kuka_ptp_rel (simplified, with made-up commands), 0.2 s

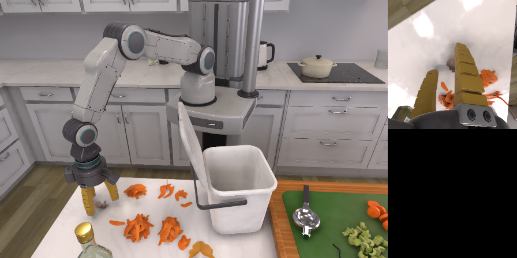R joints 14 64 81 36 65, 544 -120 20, 0 0 -100, -98 -18 0, 66. Torso joints 536. Camera 945 373 599, -79 -35 -51, -40 92 -2

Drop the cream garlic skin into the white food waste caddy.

PTP_REL {A1 -0.07, A2 1.32, A3 -0.66, A4 -0.61, A5 0.14}
GRIP(26.1)
